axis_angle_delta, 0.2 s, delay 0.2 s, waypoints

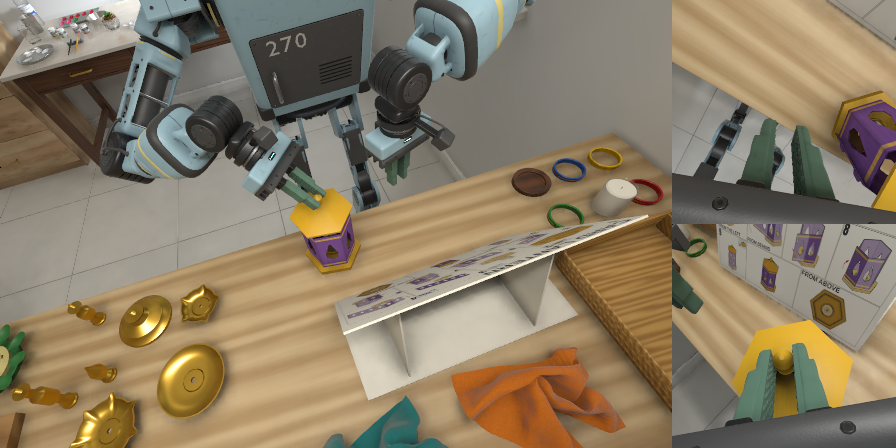R 484 -98 199, 46 58 -67, 79 -62 0, 17. L 464 70 168, -1 1 -100, 33 -94 -1, 16. Base. Camera 885 -110 659, -58 6 -81, 28 95 -13

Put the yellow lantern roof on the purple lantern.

right position: -0.1 0.2 -0.5; rotation: 0.53 0.47 -0.71 0.3; gripper: 0.0
left position: 0.0 0.0 0.0; rotation: 0.01 -0.46 -0.89 0.8
base: 0.0 0.0 0.0
